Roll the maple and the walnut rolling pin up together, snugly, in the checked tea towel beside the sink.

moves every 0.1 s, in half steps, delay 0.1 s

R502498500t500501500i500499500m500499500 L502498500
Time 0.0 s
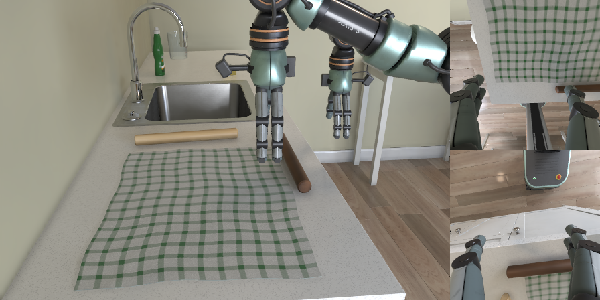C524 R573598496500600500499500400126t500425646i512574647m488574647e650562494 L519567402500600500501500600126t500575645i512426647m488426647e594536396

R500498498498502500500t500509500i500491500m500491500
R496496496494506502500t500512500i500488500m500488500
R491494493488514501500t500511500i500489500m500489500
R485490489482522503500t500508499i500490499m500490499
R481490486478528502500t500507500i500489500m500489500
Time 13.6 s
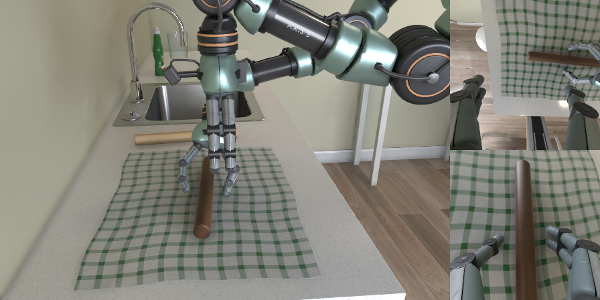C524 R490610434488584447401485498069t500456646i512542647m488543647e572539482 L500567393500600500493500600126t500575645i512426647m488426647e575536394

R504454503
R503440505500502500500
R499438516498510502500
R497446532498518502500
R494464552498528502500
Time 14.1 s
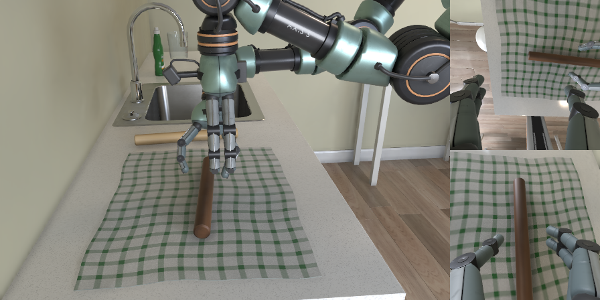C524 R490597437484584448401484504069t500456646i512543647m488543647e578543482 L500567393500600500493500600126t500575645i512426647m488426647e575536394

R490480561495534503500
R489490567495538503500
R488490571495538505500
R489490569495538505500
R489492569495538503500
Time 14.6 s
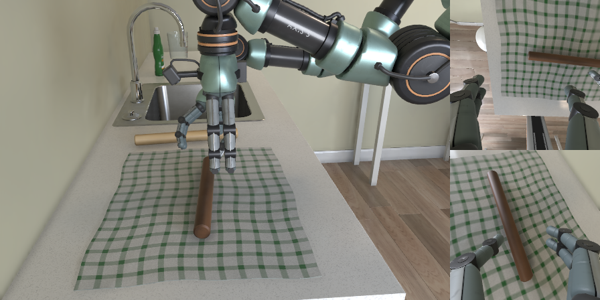C524 R486594454465581453408482536069t500456646i512543647m488543647e586551490 L500567394500600500493500600126t500575645i512426647m488426647e575536393

R487492569495540503500
R487490567495540503500
R489492569495540505500
R487490569495538505500
R487490567495538503500
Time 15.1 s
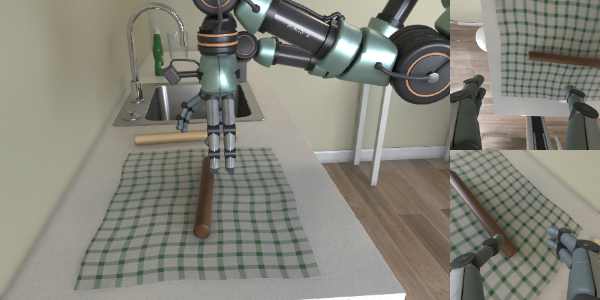C524 R482592472448578464427482566069t500456646i512543647m488543647e591554498 L500567393500600500493500600126t500575645i512426647m488426647e575536393

R487490567497540504500
R487492567497540504500
R487490567495540505500
R487490565495538505500
R487492569495538505500
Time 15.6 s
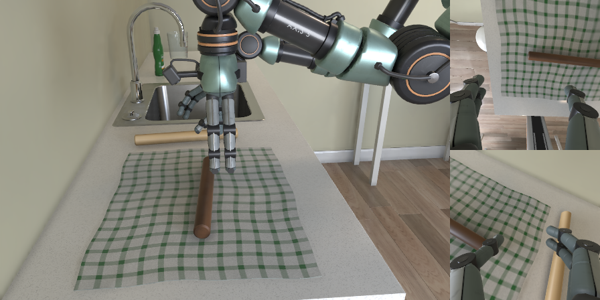C524 R477590489436575481454483587069t500456646i512543647m488543647e594556505 L500567393500600500493500600126t500575645i512426647m488426647e575536393

R487494569497538504500
R487500567497536504500
R488512563497530504500
R488526559498522502500
R491530543500512502500
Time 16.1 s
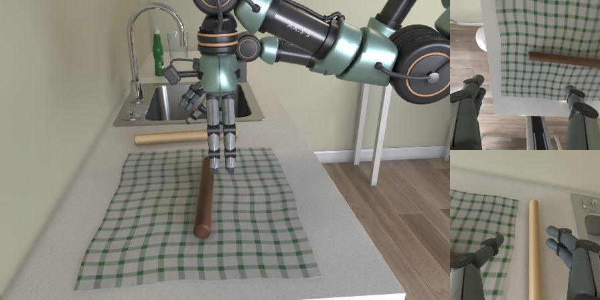C524 R474592506431573498481485597069t500456646i512543647m488543647e594555510 L500567394500600500493500600126t500575645i512426647m488426647e575536393

R495524530500508502500
R500512512
hold
R502498498
hold
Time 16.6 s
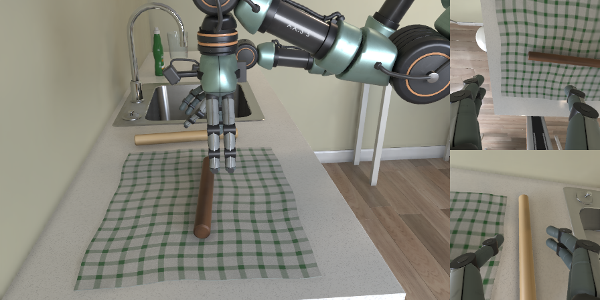C524 R472596510431572500484485598069t500456646i512543647m488543647e593555512 L500567394500600500493500600126t500575645i512426647m488426647e575536393

R502500498t500504500i500496500m500496500
R502512500t500505500i500495500m500495500
R502528502i500495500
R501544504t500505500i500495500m500495500
R499552504500498500500t500505500i500495500m500495500
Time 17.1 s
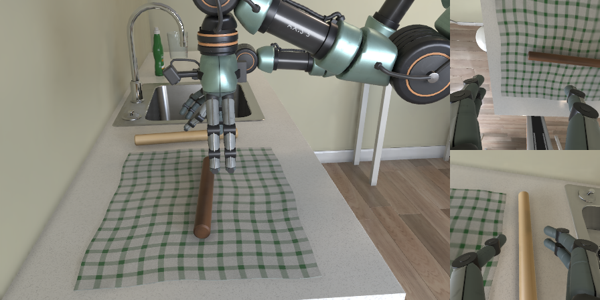C524 R472601511431572500484485598060t500461646i512538647m488538647e593554512 L500567394500600500493500600126t500575645i512426647m488426647e575536393

R499550506t500505500i500495500m500495500
R501542506t500505500i500495500m500495500
R501530504t500506500i500495500m500495500
R504520503t500506500i500495500m500494500
Rt500506500i500495500m500494500
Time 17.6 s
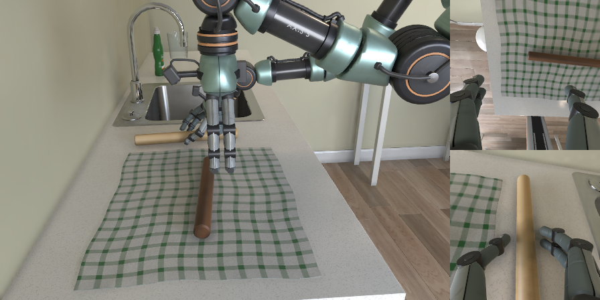C524 R472612512431572499483485597044t500469646i512531647m488531647e591554511 L500567394500600500493500600126t500575645i512426647m488426647e575536393

Rt500506500i500495500m500494500
Rt500506500i500495500m500494500
Rt500506500i500495500m500494500
Rt500506500i500495500m500494500
Rt500506500i500495500m500494500
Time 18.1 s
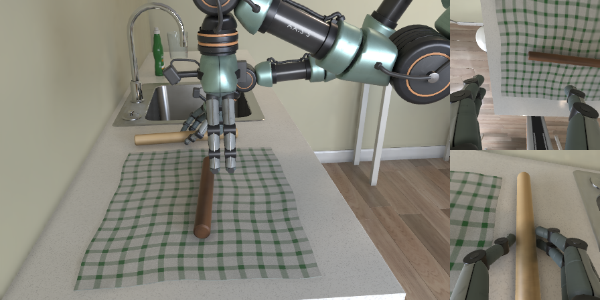C524 R472612512431572499483485597029t500477646i512524647m488523647e591554512 L500567394500600500493500600126t500575645i512426647m488426647e575536393

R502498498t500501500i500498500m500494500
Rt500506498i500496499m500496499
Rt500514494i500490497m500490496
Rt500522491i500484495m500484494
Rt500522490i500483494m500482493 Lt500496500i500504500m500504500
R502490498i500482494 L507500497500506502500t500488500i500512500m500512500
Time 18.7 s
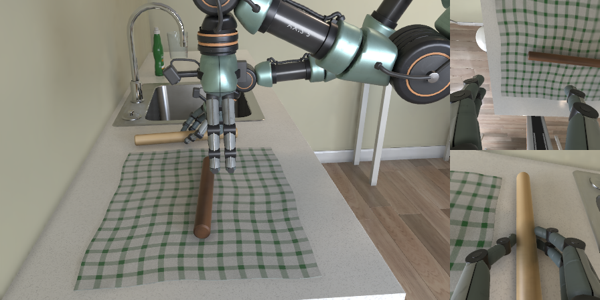C524 R472612512431572500483485597025t500480645i512523647m488522647e591554511 L500567394500600500493500600126t500575645i512426647m488426647e575536393

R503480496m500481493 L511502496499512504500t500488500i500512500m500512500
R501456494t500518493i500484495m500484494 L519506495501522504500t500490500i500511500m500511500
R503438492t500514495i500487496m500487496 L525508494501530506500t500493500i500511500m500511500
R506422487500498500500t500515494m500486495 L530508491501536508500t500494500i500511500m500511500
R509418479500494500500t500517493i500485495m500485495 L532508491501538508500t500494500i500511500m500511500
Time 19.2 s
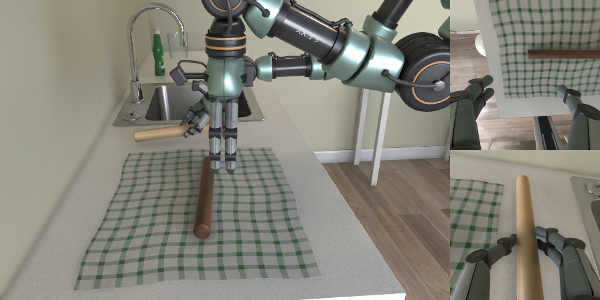C524 R472604511431572499483485597024t500481645i512523647m488521647e593554512 L503569393496600500510500599099t500560646i512444647m488444647e581541394

R515436468498484500500t500520492i500483494m500483494 L530508491501538508500t500494500i500511500m500511500
R521460457498474498500t500521491i500482494m500482494 L528510490501538508500t500493500i500511500m500511500
R525480445499466496500 L528512490500538510500t500492500i500511500m500511500
R528490440498462498500 L528510490501538508500t500491500i500512500m500512500
R531496436496462497500 L530510491501538508500t500491500i500512500m500512500
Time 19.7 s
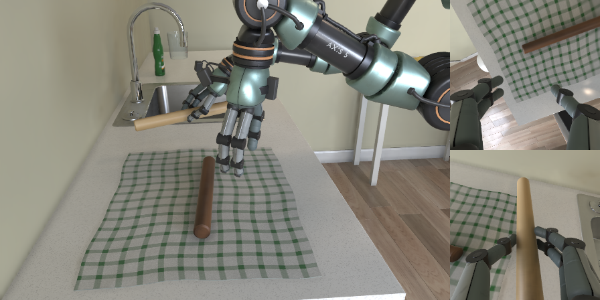C524 R476592501434574485464487592024t500481645i512522646m488521647e595555512 L510572391489599504543502590073t500550646i512460647m488460647e590548393

R531496434496460497500 L530510491501538508500t500491500i500505500m500505500
R531496434497460495500 L530510491501538508500t500492500i500505500m500505500
R531496436497460495500 L530510489501540508500t500489500i500504500m500504500
R529494436496460497500 L530510491501540508500t500498499i500504499m500504499
R529496436496460497500 L528510492500538510500t500487497i500512497m500512497
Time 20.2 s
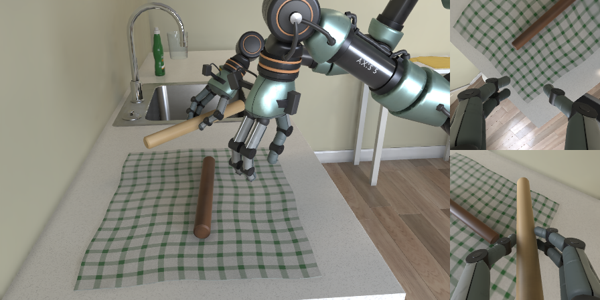C524 R484592484446575462434490575024t500481645i512522646m488521647e595556509 L517575388484598509571505570049t500536646i512470647m488470647e599554389

R531496436497460495500 L528510490500538510500t500495500i500501500m500501500
R531496436497460495500 L530512491501538508500t500488498i500507499m500507499
R529496436496460497500 L530510491501538508500t500500501i500495501m500495501
R529496436496460497500 L528510492501538508500
R529496436499460496500 L528510490501538508500t500504501
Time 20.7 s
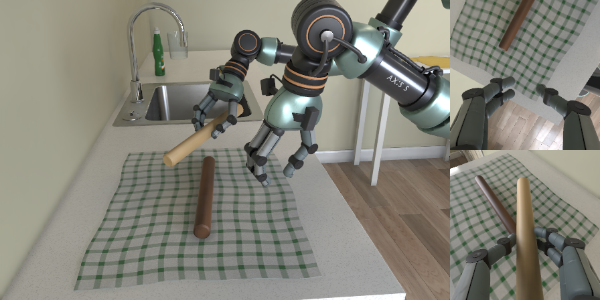C524 R492592467465575444412494547024t500481645i512522646m488521647e591554503 L524578387480597515590512542035t500527645i512475646m488475646e607558382

R529496436499462496500 L528512490501538508500
R529496436496462497500 L530518491501536508500
R529496436496460497500 L532526491501530508500
R529500436497460495500 L536542490501524506500
R528506438499466496500 L536552490499516504500
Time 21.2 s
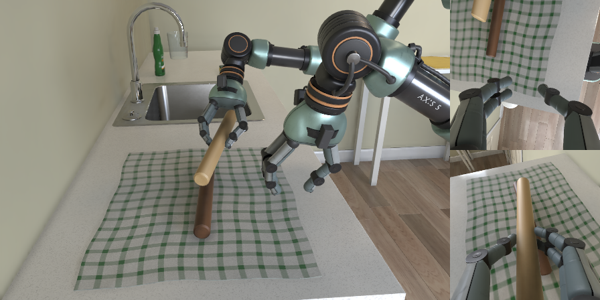C524 R499592450489574434401498514024t500481645i512522646m488521647e584550494 L531583384479595522597519514042t500530645i512471646m488471646e618560374

R528520440498472498500 L532548493500510502500
R525530445498480500500 L521532495500506500500
R519534460498488500500 L511516498
R512526476500494500500
R508514489
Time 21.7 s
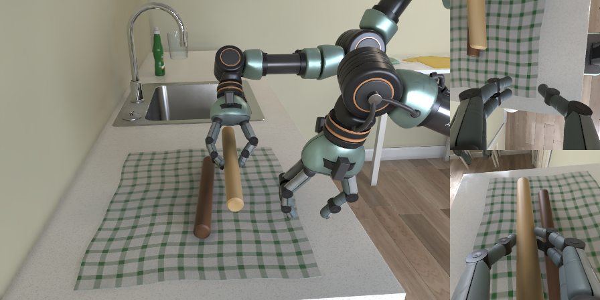C524 R505598436503573432400500495024t500481645i512522646m488521647e581547487 L536592383479595524598520507042t500530645i512471646m488471646e624561371

L504498503
R504498503500500500500
L504498501
hold
hold
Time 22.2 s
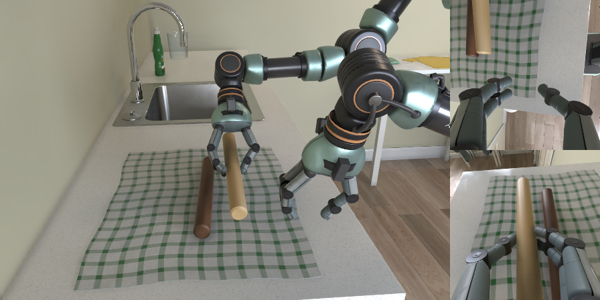C524 R505600435504573432400500494024t500481645i512522646m488521647e582547487 L536592383479595524598519507042t500530645i512471646m488471646e624561371

hold
hold
R500496500 L502496502
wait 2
Rt500520492
hold
R504502501
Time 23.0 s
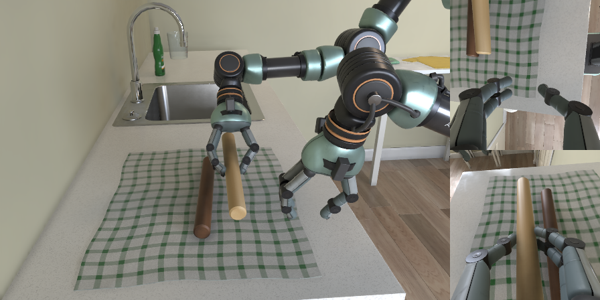C524 R505600435504573432400500494024t500481645i512522646m488521647e581547487 L536592383479595523598519507042t500530645i512471646m488471646e624561372

R506512501
R510524502498502500500
R510534502498504500500
R508536501
R506530501
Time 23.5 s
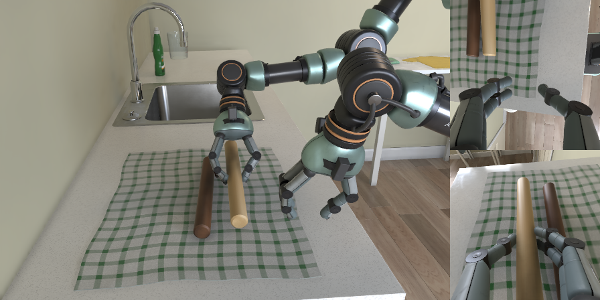C524 R506606435503573431400500496024t500480645i512522646m488521647e582548488 L536592383479595523598519507042t500530645i512471646m488471646e624561372

R504522501
R502516500
R502508500
R502502502
hold
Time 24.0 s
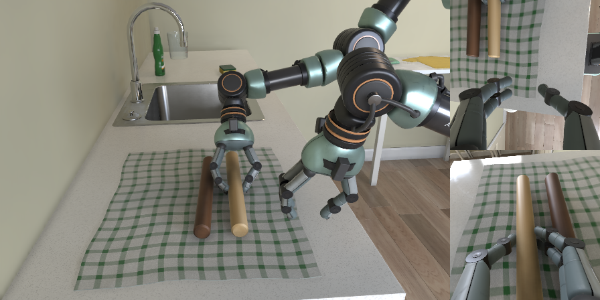C524 R506611435503573431400500496024t500480645i512522646m488521647e581547488 L536592383479595523598519507042t500530645i512471646m488471646e624561372

hold
hold
Rt500510496i500491497m500491497 L502506500498500498500
Rt500501500i500499500m500499500 L500516500495500495500
Rt500499500i500501500m500501500 L498530502491500490500
R502494500t500498500i500503500m500503500 L498536502488500488500
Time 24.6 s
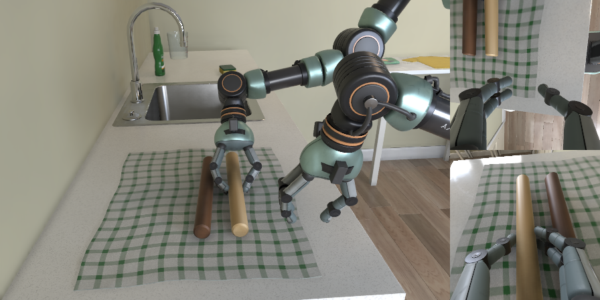C524 R506611435503573431400500496027t500479646i512523647m488522647e581547488 L536596383483596521598516506042t500530645i512471646m488471646e623561374

R502486500t500497500i500504500m500504500 L498532502488500488500
R504474501t500492499i500507500m500507499 L500522502491500492500
R504458503t500492500i500504500 L502512500
R505444505502500500500t500495500m500503500
R511438520508500501500t500498500m500501500
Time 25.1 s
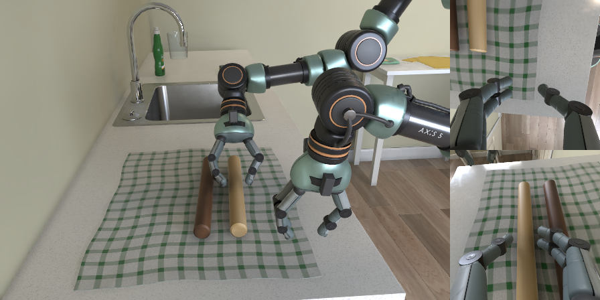C524 R506603435503573432400500496041t500470645i512529647m488529647e583549487 L535601383489598515599511505042t500530645i512471646m488471646e620561379

R520446538514500502500
R532462564524500504500
R539478585529500507500
R543486596533502507500
R546490601535502508500
